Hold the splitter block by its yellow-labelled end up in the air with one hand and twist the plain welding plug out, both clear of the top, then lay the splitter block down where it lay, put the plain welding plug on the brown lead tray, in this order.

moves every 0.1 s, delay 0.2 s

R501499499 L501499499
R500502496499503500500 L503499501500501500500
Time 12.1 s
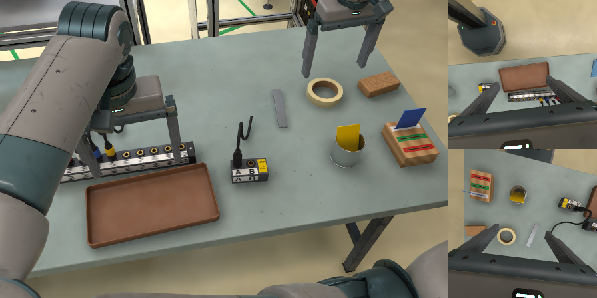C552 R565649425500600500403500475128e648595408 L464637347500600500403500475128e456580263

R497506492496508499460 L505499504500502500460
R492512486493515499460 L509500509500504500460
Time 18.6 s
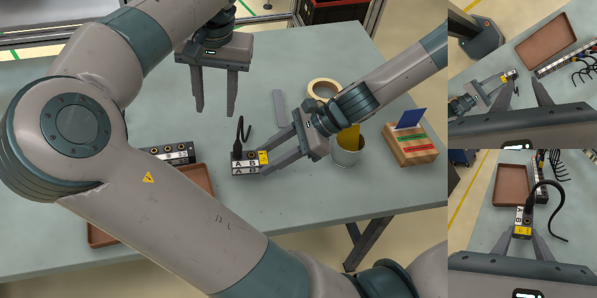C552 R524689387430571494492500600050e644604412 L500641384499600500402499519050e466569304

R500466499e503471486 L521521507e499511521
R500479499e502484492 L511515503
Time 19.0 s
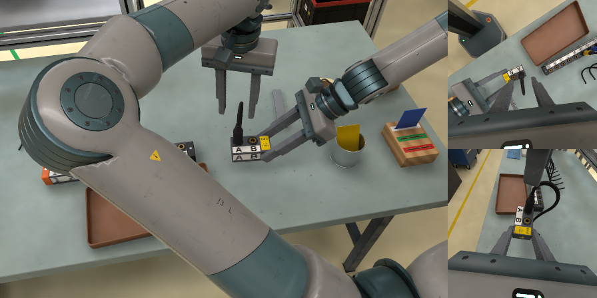C552 R524676387430571494492500600050e645589405 L509647388499600500402499519050e467572314

R502497499
L501499499
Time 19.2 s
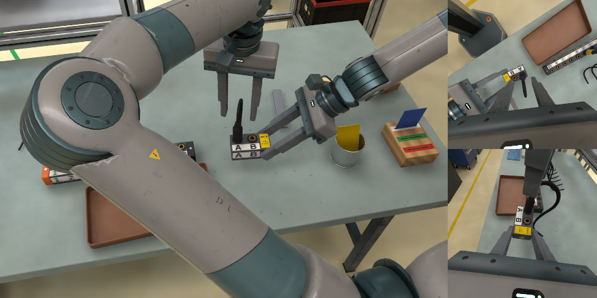C552 R523675387430571494492500600050e645587404 L510649388500600500402500519050e467572315

hold
hold
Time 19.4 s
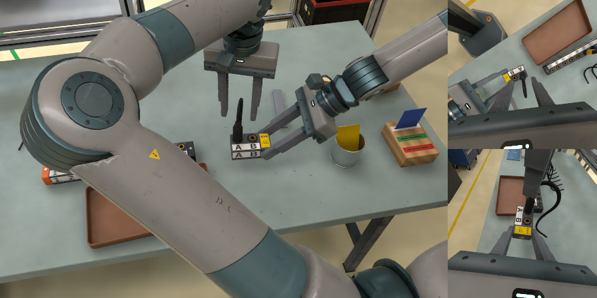C552 R523674387430571494492500600050e645587404 L510649388500600500402500519050e467573315

L501516499
L501532499500500499500
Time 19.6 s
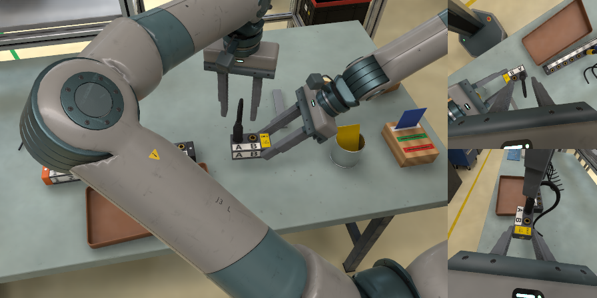C552 R524674387430571494492500600050e645587404 L510649388500600500402500519050e466573315

R501498499500499502500 L500543499
L500542499
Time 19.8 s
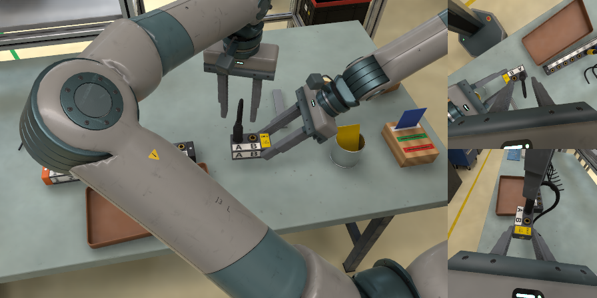C552 R524674387430571494492500600050e645587404 L510651388500600500402500519050e466573315

L501533499
L502522499
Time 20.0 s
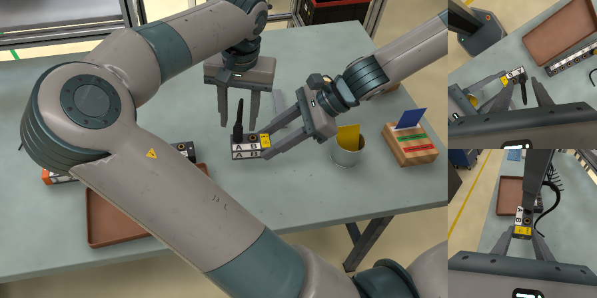C552 R523674387430571494491500600050e645587404 L510659388501600500402501519050e465575317

hold
hold
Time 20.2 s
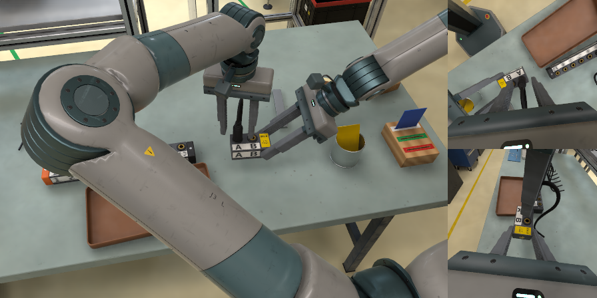C552 R523674387429571493491500600050e646588404 L509665388501600500402501519050e464577318

L501500499
L501499499500500500460
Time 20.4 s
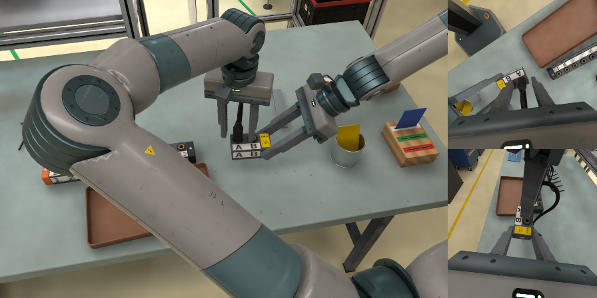C552 R523674387429571493491500600050e646588404 L510666388501600500402501519050e464578319

L501499499500500500460
L501499499500500500465
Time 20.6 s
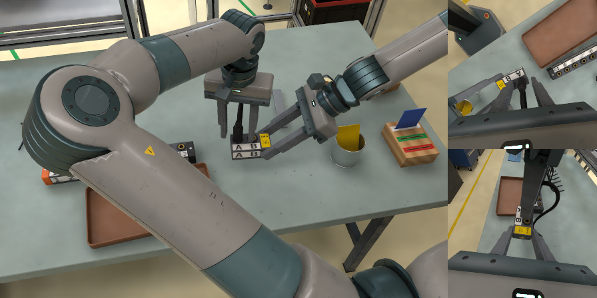C552 R523674387429571493491500600050e646588404 L510667388501600500402501519049e464578319

hold
hold
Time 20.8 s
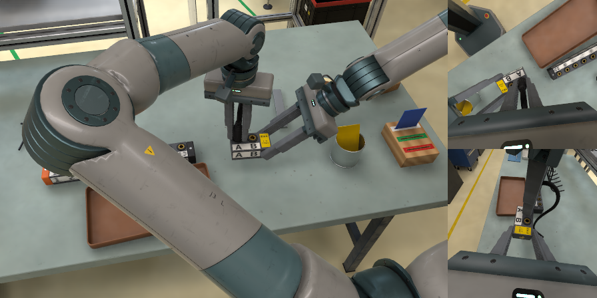C552 R523674387429571493491500600050e646588404 L510667388501600500402501519021e464578319

hold
L501499499500495500500
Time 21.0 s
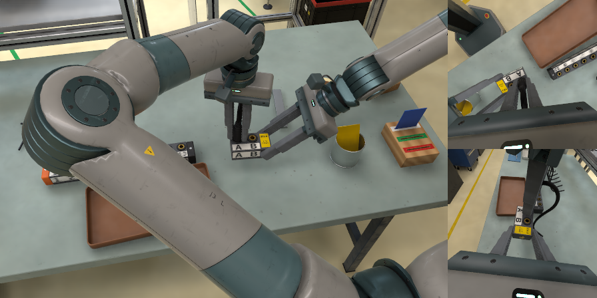C552 R523674387429571493491500600050e646588404 L510667388501600500402501519020e463578319

L501499499500486500500
L501499499500472500500
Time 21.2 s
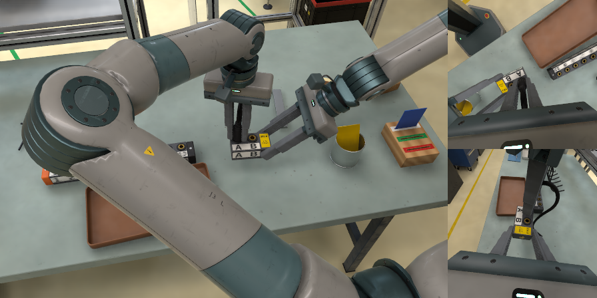C552 R523674387430571493491500600050e646588404 L510667388501600500402501519020e463578319

R502498499501501501500 L501498500500455501500e510488500
L501498500500442501500
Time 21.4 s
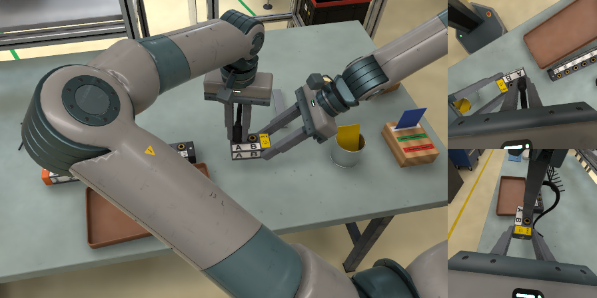C552 R523675387430571493490501600050e646588404 L510667388501600500401501512020e464578319

L501498500499433501500
L501498499499429500500
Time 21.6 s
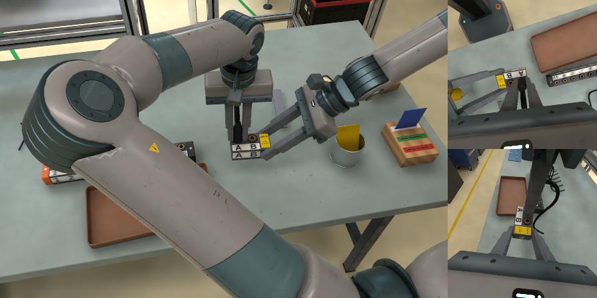C552 R523675387430571493491500600050e646588404 L510667388501600500401501486020e465576318

L501498499499428500500
L501498499499428500500
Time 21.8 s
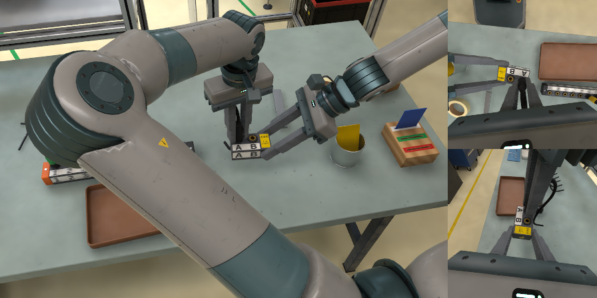C552 R523675387430571494492501600050e646588404 L510667388501600500414501449020e468573318

L501498499499428500500e520482502
L501498499499430501500e507495504
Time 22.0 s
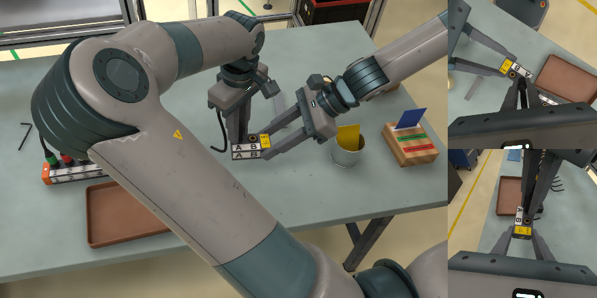C552 R523675387430571494492501600050e646588404 L510667388501600500441501419020e472568317

L501498499499433500500e493508505
L500499499499444500500e486515505
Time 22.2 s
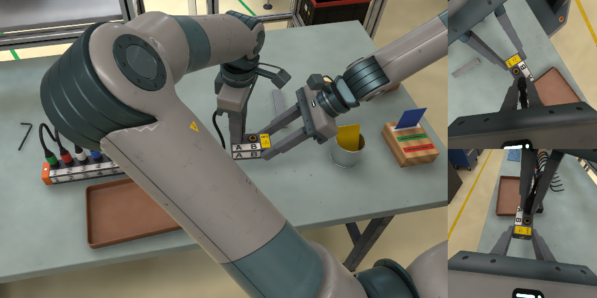C552 R524675387430571494492501600050e646588404 L510667388501600500479500402020e476564317

L500498499499463500500e486515504
L501496499e488515505
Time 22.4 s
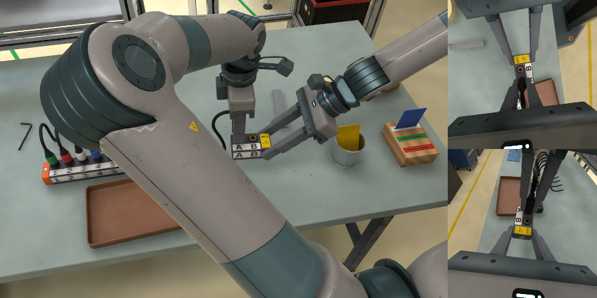C552 R524675387430571494492501600050e646588404 L510667388501600500516500401020e476564317

L502494499499498501500e489515506
L502492500500505502500e490514505
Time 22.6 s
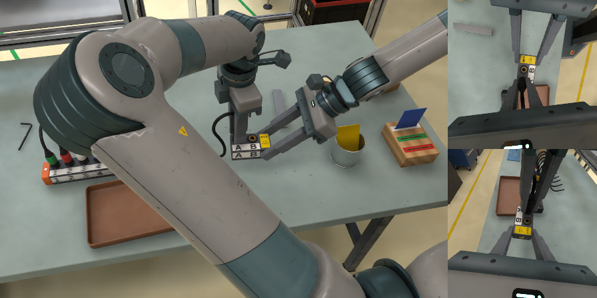C552 R523675387430571494492500600050e645588404 L509667388501600500536500407020e473567317

R502499499 L502491500e492511504
L501491499e494508502
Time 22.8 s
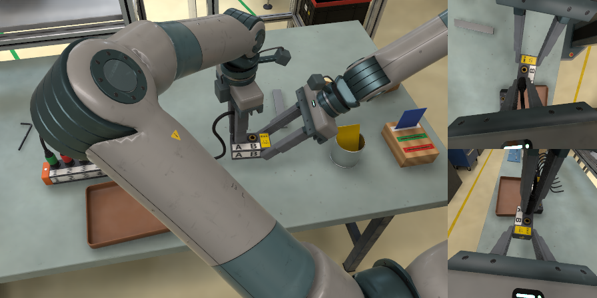C552 R523674387429570494491500600050e646588404 L510666388500600499537499407020e471569318

L501491499e495506502
L501491499e497504502
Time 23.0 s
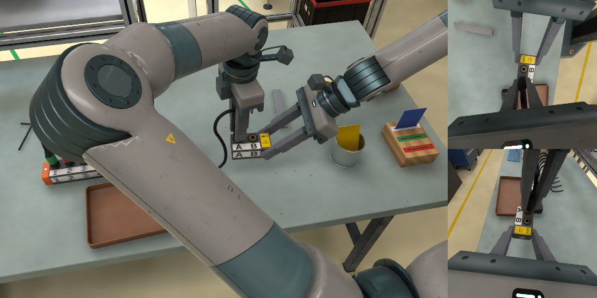C552 R524674387429570494491500600050e646588404 L510664388499600499534500406020e470571318

L501491499e497504502
L501491499e497504502
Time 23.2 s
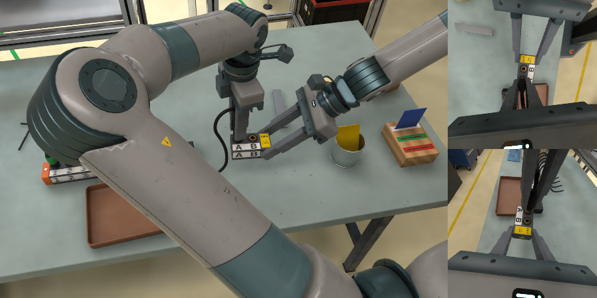C552 R523674387429571494491500600050e646588404 L510663388499600500534500406020e469572318

L501492499e498504502
Le499503503
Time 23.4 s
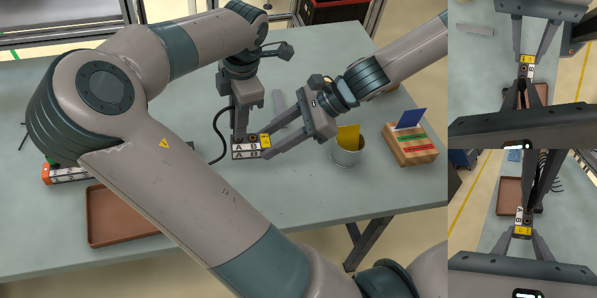C552 R524674387429571494491500600050e646588404 L510662388499600499534500406020e468572318

hold
hold
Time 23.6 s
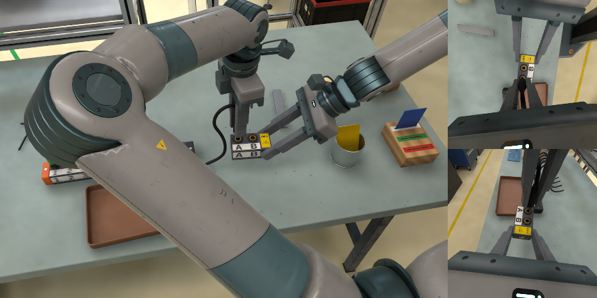C552 R524674387429571494491500600050e646588404 L510661388499600499534500406020e468573317

hold
hold
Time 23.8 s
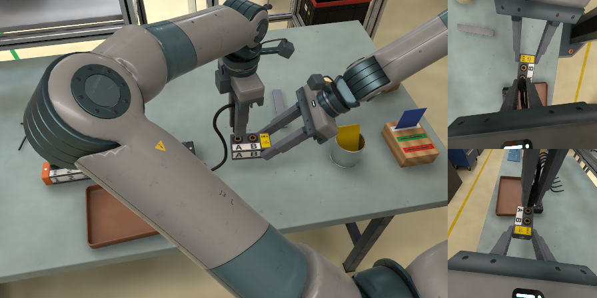C552 R523674387429571494491500600050e646588404 L509661388499600499534500406020e467573317

hold
hold
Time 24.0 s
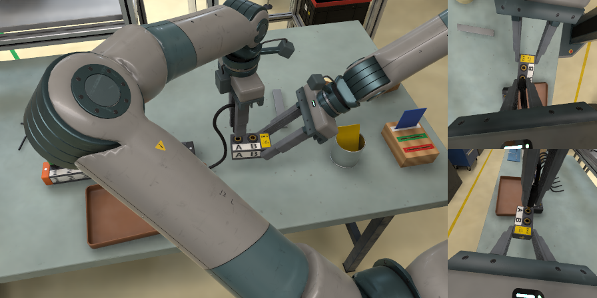C552 R523674387429571494491500600050e646588404 L509661388499600499534500406020e467573317

hold
hold
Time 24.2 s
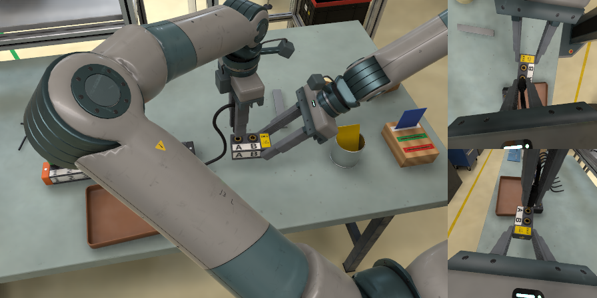C552 R523674387429571494491500600050e646588404 L509661388499600499534500406020e467573317

hold
hold
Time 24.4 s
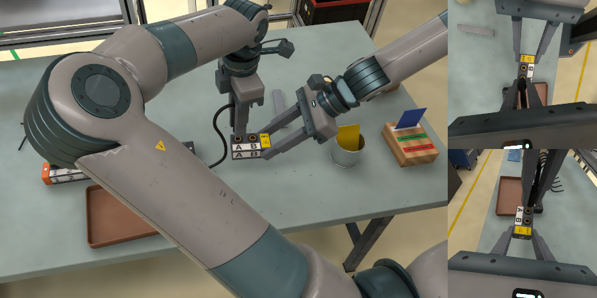C552 R523674387429571494491500600050e646588404 L509661388499600499534500406020e467573317

hold
hold
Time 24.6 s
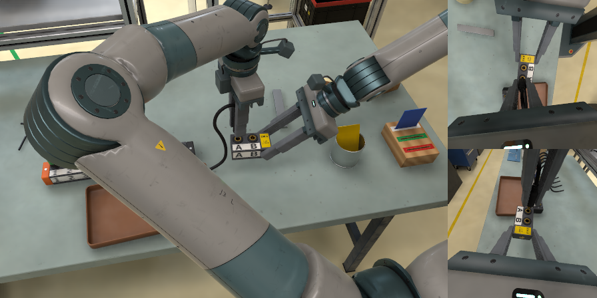C552 R523674387429571494491500600050e646588404 L509661388499600499534500406020e467573317

hold
R502513499 L499491498501498499500
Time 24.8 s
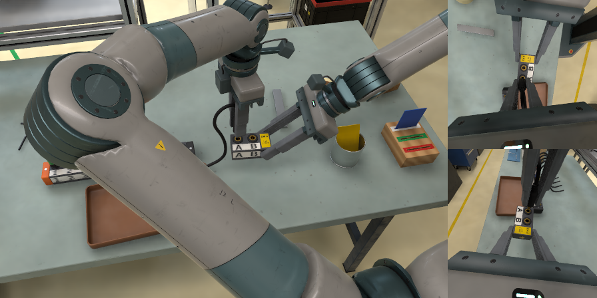C552 R523674387429571494491500600050e646588404 L509661388499600499534500406020e467573317

R502529499 L495484497502496496500
R502547499e493545520 L491481495503491492500
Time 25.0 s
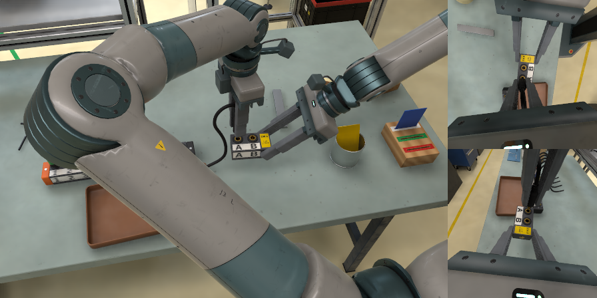C552 R523674387429571494491500600050e646588404 L509661388499600499534500406020e467573317

R501554500e495557523 L487485494505488488500
R501550499e496555520 L484490493506485487500
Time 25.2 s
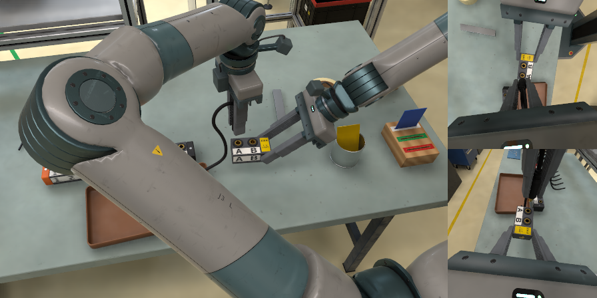C552 R524680387429571494491500600050e645591406 L509658388501600501536500407020e466573315

R501541499e498549516 L482493493507484486500
R502526499e499534510 L482495493508484486500
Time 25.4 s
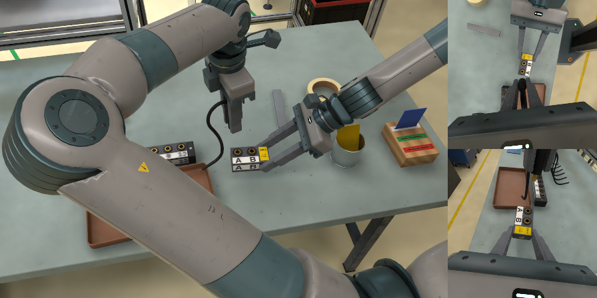C552 R524690387429571494491500600050e644599410 L506656387508600504543500410020e463575310

R502516499e500522506 L482496493508484487500
R502507499e500512503 L481497493509484487500
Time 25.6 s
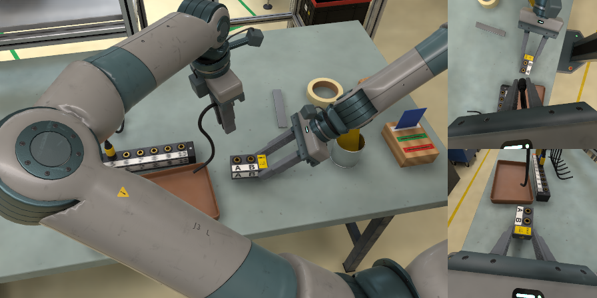C552 R523696387429571494491500600050e644608413 L503655386516598509551500414020e458579304

R501503499500500500525e499505501 L480498493510484488500
Re498502500 L480498494511484488500
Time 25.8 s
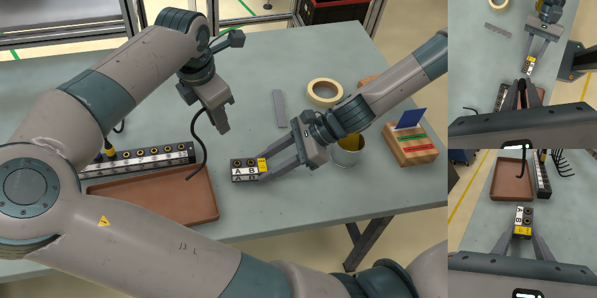C552 R524699387429571494491500600050e644613414 L500654385522596516559500419020e453584297

L480498494511484489500
L480498495511484489500
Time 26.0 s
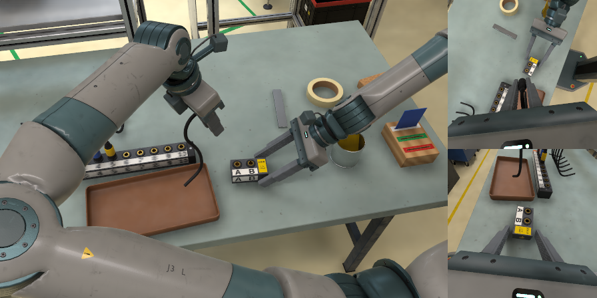C552 R524699387429571494491500600075e644614414 L496654384527593524566500425020e449590289

L479497495512484489500
L479497495513484490500
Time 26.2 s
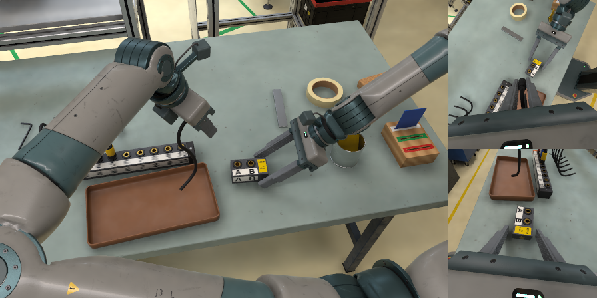C552 R523700387429571494491500600075e644614414 L492654383531589533573500432020e445597282

L478496495513485491500
L481496495511487493500e492552472
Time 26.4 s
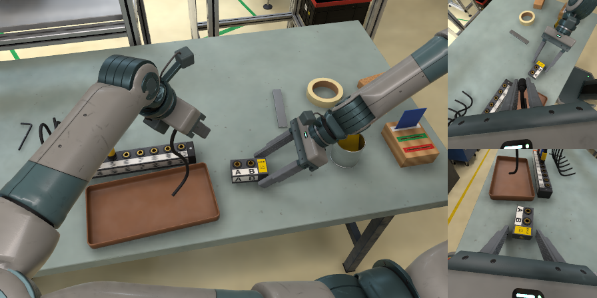C552 R524700387429571494491500600075e644614414 L489654382533585542579500439020e442606275

L486496497508490494500e496536479
L493497498505494497500e499518488
